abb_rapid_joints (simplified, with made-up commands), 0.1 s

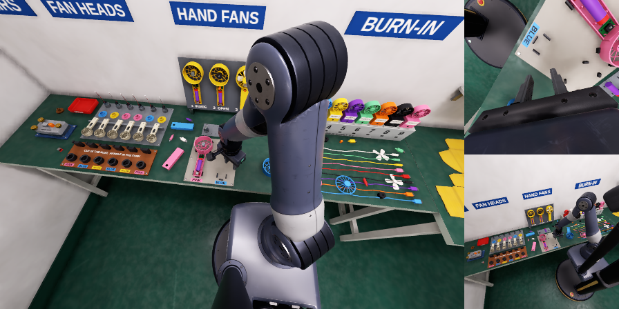R joints -36 35 112 1 33 -109, 334 204 83, 0 1 -100, 59 81 0, 37. Torso joints 535. Base. Camera 7 162 743, 49 6 -87, 11 -99 0
MoveAbsJ [-36.2,34.9,112.4,1.0,32.6,-108.7], v10, fine, tool0;
g_MoveTo 36.9;
Set_torso [534.8];
Set_base [0.0,0.0,0.0];

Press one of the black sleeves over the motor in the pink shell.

MoveAbsJ [-27.8,32.0,118.6,0.1,29.5,-103.9], v400, fine, tool0;
